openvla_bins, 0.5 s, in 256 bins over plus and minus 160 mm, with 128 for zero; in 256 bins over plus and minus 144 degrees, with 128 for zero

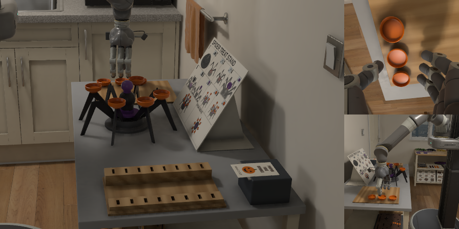R -205 -186 2340, -3 93 36, -1 36 -93, 78, tips 0 -52 176, 30 49 178, 0 49 178, -30 49 178. Base. Camera 781, 3 -93 -37

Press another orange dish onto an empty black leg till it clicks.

125 136 141 128 129 128 130 128 128 128 128 128 128 128 128 128 128 128 128 128 128 128
